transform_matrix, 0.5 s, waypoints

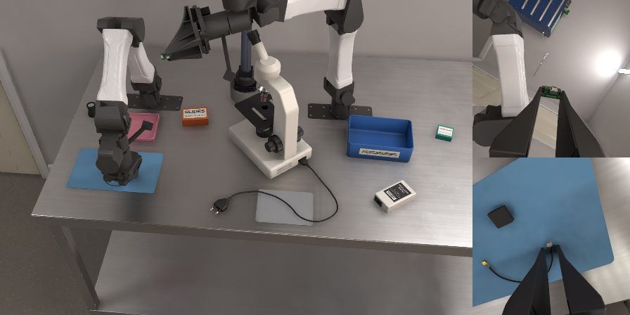R 375 -283 14, 5 -1 -100, 22 97 0, 16. L 343 -137 410, 31 -94 -15, 36 -3 93, 24. Camera 1343 130 1176, -67 -8 -74, -10 99 -2
right matrix: -0.973 0.224 0.046 0.375 0.224 0.975 -0.009 -0.283 -0.047 0.001 -0.999 0.014; gripper: 0.016
left matrix: 0.882 0.357 0.308 0.343 0.340 -0.028 -0.940 -0.137 -0.327 0.934 -0.146 0.410; gripper: 0.024

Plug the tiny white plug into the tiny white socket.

right matrix: -0.975 0.219 0.046 0.375 0.219 0.976 -0.009 -0.283 -0.047 0.001 -0.999 0.014; gripper: 0.000
left matrix: 0.881 0.358 0.308 0.343 0.340 -0.028 -0.940 -0.137 -0.328 0.933 -0.146 0.410; gripper: 0.014
